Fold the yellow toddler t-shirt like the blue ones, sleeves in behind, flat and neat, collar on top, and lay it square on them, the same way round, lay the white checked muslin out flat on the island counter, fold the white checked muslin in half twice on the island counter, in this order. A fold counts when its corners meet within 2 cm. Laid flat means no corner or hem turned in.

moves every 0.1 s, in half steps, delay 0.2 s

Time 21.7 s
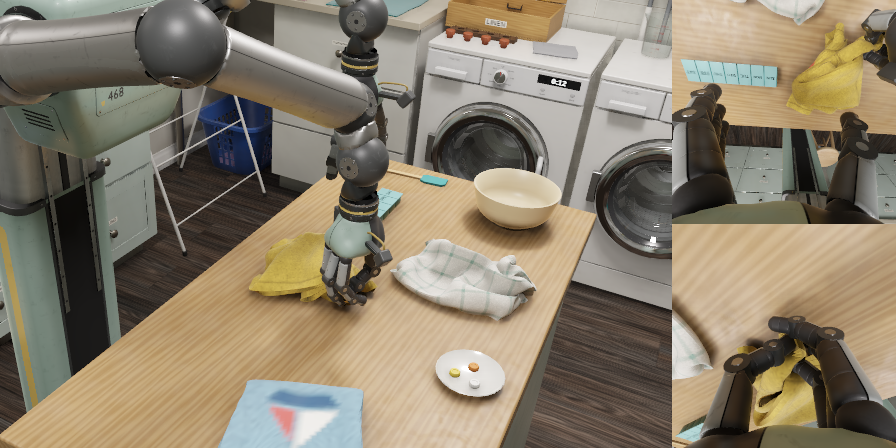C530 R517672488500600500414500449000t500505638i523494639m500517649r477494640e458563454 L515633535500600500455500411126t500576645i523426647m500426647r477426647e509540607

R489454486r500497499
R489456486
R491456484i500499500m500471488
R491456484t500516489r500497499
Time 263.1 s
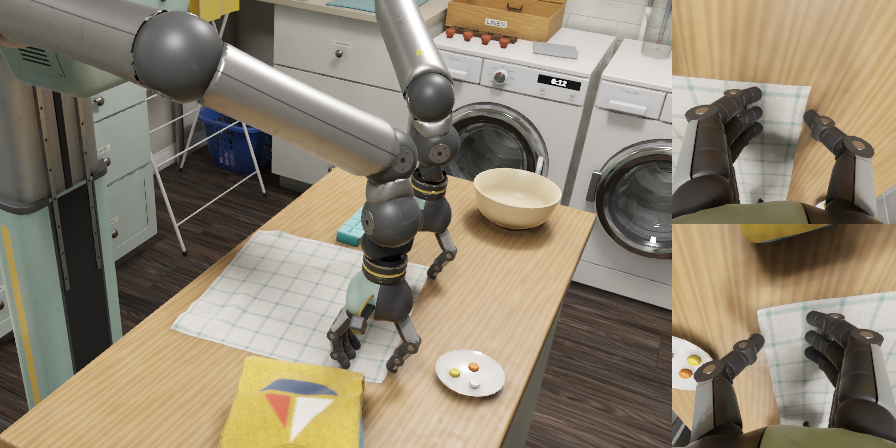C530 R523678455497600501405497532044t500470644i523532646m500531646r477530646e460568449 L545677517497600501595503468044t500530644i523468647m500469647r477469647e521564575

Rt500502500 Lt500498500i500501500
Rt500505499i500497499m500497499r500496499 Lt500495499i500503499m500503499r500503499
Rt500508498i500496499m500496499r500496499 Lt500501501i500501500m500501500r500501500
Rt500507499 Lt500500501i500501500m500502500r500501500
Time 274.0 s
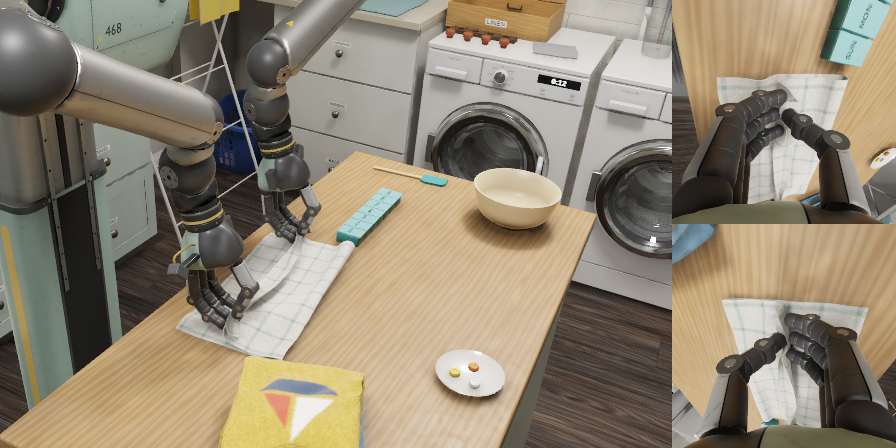C530 R471672470526596491409528532002t500493643i523510645m500512646r477508646e429561419 L493670532526596491591472468000t500506643i523494645m500489647r477495645e521559577

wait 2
R500498503 L498496504
hold
L499498501
hold
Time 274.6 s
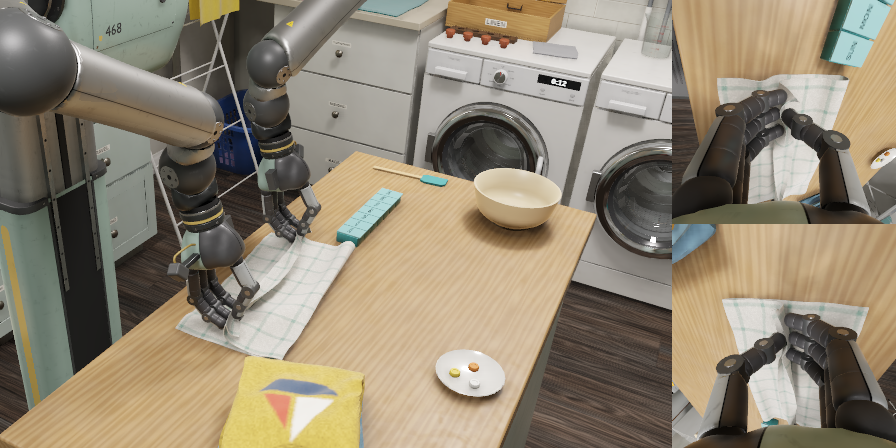C530 R471672470526596491409528532002t500493643i523510645m500512646r477508646e429561419 L493670533526596491591472468000t500506643i523494645m500489647r477495645e521559577

hold
hold
hold
hold
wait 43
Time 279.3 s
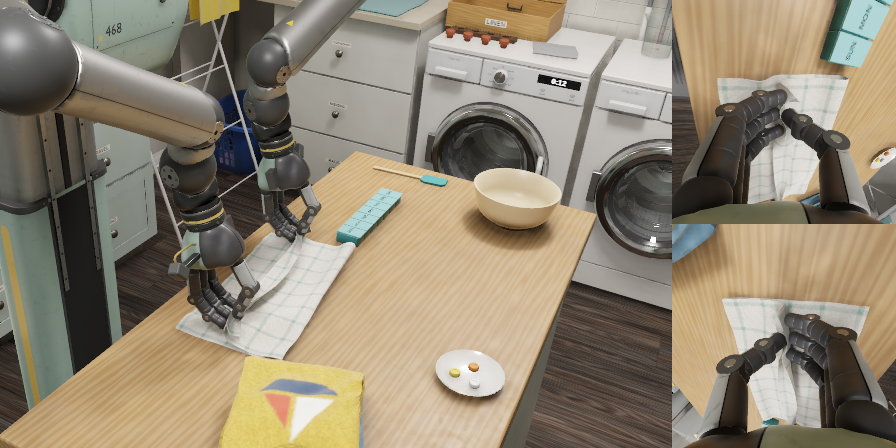C530 R471672470526596491409527532002t500493643i523510645m500512646r477508646e429561419 L493670533526596491591472468000t500506643i523494645m500489647r477495645e521559577

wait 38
R491502505501500501500 L493502504500500503500
R484506506503500506500 L487506507503500506500
R480508508502500509500 L485508508504500507500
R483508508501502507500 L487508507502500509500
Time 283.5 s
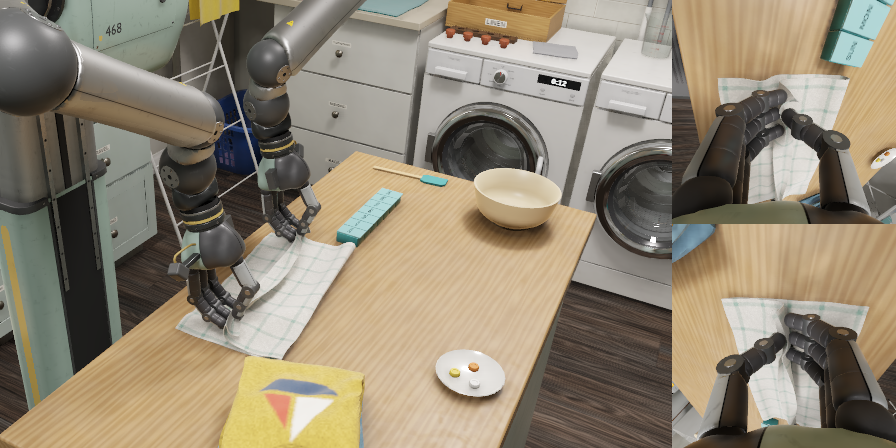C530 R470672471525596492409526532002t500493643i523510645m500512646r477508646e429562419 L492670533524597491591474468000t500506643i523494645m500489647r477495645e522560577

R484506506501502507500 L490508507501500507500
R485506508502500509500 L490508507501500507500
R487504507502500509500 L491506505502500509500
R488502505502500509500 L493504504502500509500
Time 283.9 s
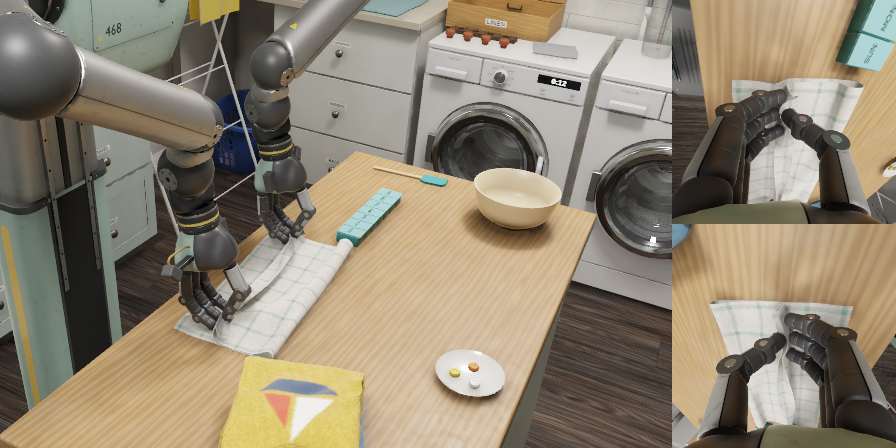C530 R467674472519598493408520533002t500493643i523510645m500512646r477508646e430563419 L490673534519598493592480468000t500506643i523494645m500489647r477495645e522561579

R493502504504500507500 L494502503502500509500
R496502504503500506500 L494500503503502506500
R497500503501500504500t500501500m500496499 L497500503501500504500t500499499i500499500m500505498r500499500
R499498501501500504500t500496501i500502501m500499500r500503501 L499498501501500504500t500503501i500497501m500503499r500497501
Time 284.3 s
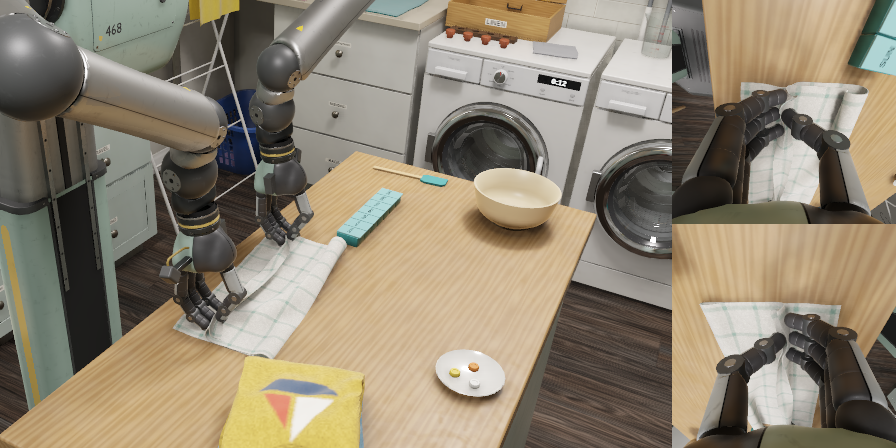C530 R465675473513599496407514534002t500493643i523510645m500512646r477508646e430563420 L489674535513599495593486467000t500506643i523494645m500489647r477495645e523562581

Rt500492502i500504501m500502500r500506501 Lt500509502i500492502m500498500r500492502
R499498501500500503500t500494502i500502501m500501500r500504501 L499498501501500501500t500506502i500496501m500500499r500495502
Rt500493501i500505500m500504500r500506500 Lt500508501i500495500m500496500r500494501
R499498501501500501500t500497500i500502500m500501500r500502500 L499498501500500503500t500503500i500499500m500499500r500498500
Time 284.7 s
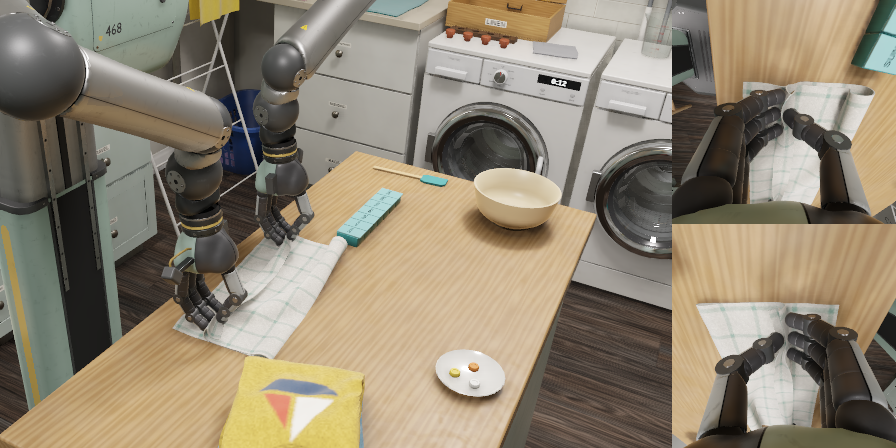C530 R465675473511599496407511534007t500488644i523512646m500513646r477511646e431563420 L488674535510599496594489467004t500511644i523489647m500489647r477490646e523562582

R499498501501500501500t500495500i500505500m500504500r500505500 L499498501500500503500t500505500i500496500m500496500r500496500
R499498501500500503500t500498500i500502500m500501500r500502500 L500498503500500503500t500501500i500498500m500499500r500498500
R499498501500500503500t500495500i500504500m500504500r500504500 L500500503501500501500t500504500i500495500m500495500r500496500
R500498503500500503500t500498500i500501500m500502500r500501500 L499500501501500501500t500502500i500498500m500498500r500498500
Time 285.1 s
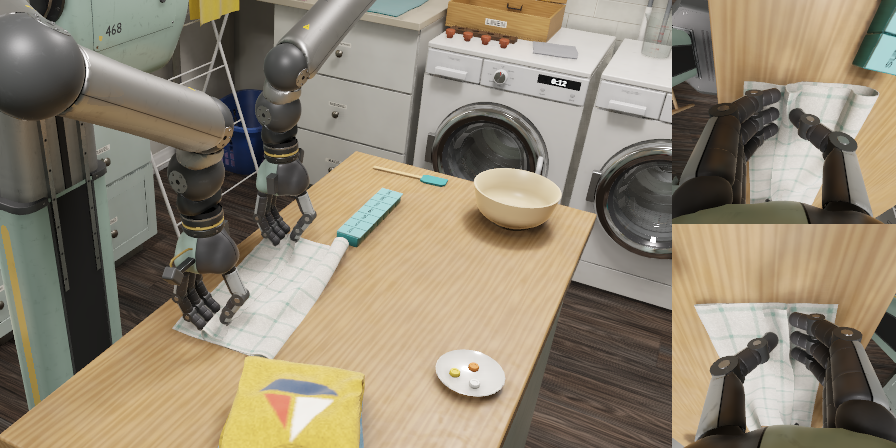C530 R464675473509600497406509534015t500483645i523516646m500516646r477516646e431563420 L488673535509600497594491467012t500516645i523486646m500486646r477486647e523562584

R499498501500500503500t500495500i500504500m500505500r500504500 L499498501501500504500t500505500i500495500m500495500r500496500
R499498501501500501500t500498500i500502500m500502500r500502500 L499498501t500502500i500499500m500499500r500498500
R499498501503500503500t500495500i500505500m500504500r500505500 Lt500504500i500496500m500496500r500496500
R499498501t500493500i500507500m500507500r500507500 L499498501501500501500t500507500i500493500m500493500r500493500
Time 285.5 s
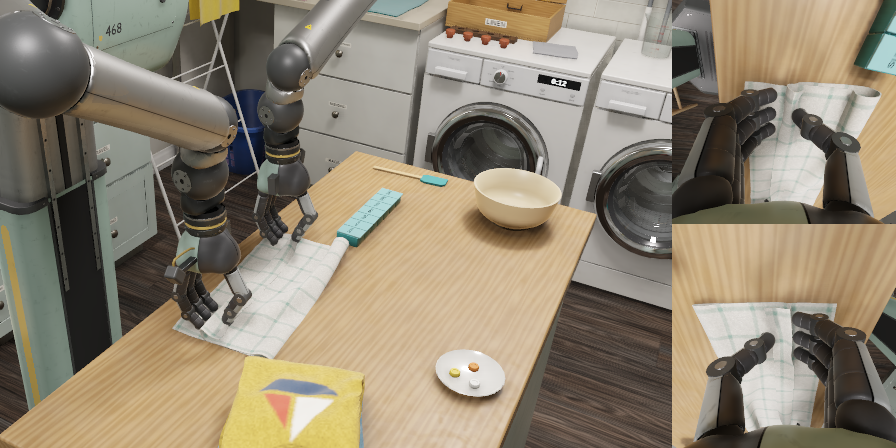C530 R464675473507600497406507534022t500479645i523519646m500519646r477519646e431562420 L488673535506600498594493467019t500519645i523482646m500482647r477482647e523562584

Rt500491500i500509500m500509500r500509500 L499498501t500510500i500490500m500490500r500490500
Li500492500m500492500
Li500495500r500495500
Lt500503500
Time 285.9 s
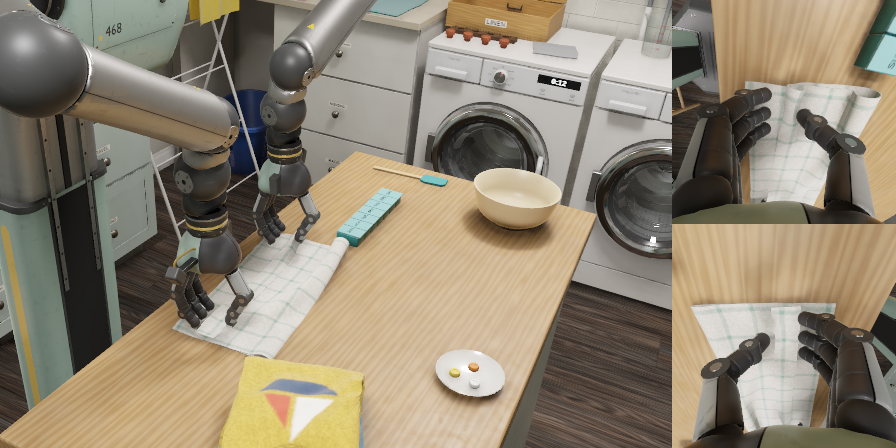C530 R464675473505600498406506534037t500472645i523527646m500527646r477527647e431562420 L488673535505600498594494466034t500527645i523475647m500474647r477475647e523562584

hold
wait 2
R499488501 L499488501
R500478500t500501500i500499500m500499500r500499500 L500476500t500499500r500501500
R501478501t500504499r500498500 L501476501i500501500m500501500
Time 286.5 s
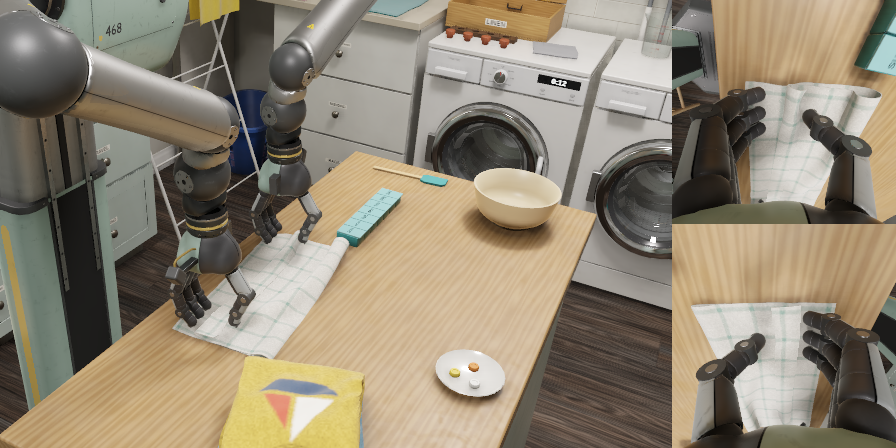C530 R464675473505600498406506534042t500469645i523529646m500529646r477529647e431562420 L488673535505600498594494466041t500530645i523471647m500471647r477471647e523561584

R501486501t500501500r500499500e503486503 L501484501t500498500i500502500m500502500r500502500
R504492499500502503500t500501500 L506492497501498504500i500501500m500501500
R509496498501504507500t500504500i500498500m500498500r500498500 L513496493501498507500t500494498i500503499m500503499r500503499
R516498496504506507500t500501500i500499500m500499500r500499500 L517498489501498507500t500497500i500503500m500503500r500503500e500492503
